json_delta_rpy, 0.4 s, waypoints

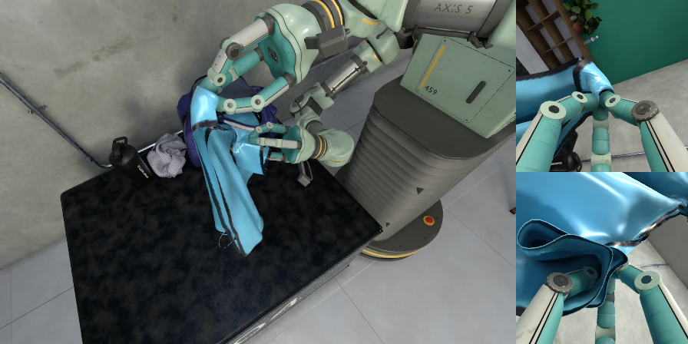R 622 -120 423, 84 -28 46, -50 -10 86, 0, tips 0 -6 148, 8 4 147, 0 7 145. L 701 -43 643, 99 2 -14, 14 7 99, 0, tips 0 5 147, 5 -9 146, -4 -4 148. Camera 766 204 834, -22 -50 -83, -85 52 -9

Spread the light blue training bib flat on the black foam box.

{"right": {"position": {"x": 15.7, "y": -38.3, "z": 0.4}, "rotation": {"roll": 13.3, "pitch": 3.4, "yaw": 18.9}, "grip": 0.35, "thumb": {"thumb_x": 0.0, "thumb_y": 34.6, "thumb_z": -26.6}, "index": {"index_x": -38.0, "index_y": -21.2, "index_z": -37.8}, "middle": {"middle_x": 30.4, "middle_y": -24.5, "middle_z": -35.0}}, "left": {"position": {"x": 21.9, "y": 13.8, "z": -34.0}, "rotation": {"roll": 10.6, "pitch": 0.5, "yaw": -4.6}, "grip": 0.36, "thumb": {"thumb_x": 0.0, "thumb_y": -32.3, "thumb_z": -25.6}, "index": {"index_x": -32.3, "index_y": 24.7, "index_z": -33.6}, "middle": {"middle_x": 38.4, "middle_y": 24.1, "middle_z": -40.9}}}
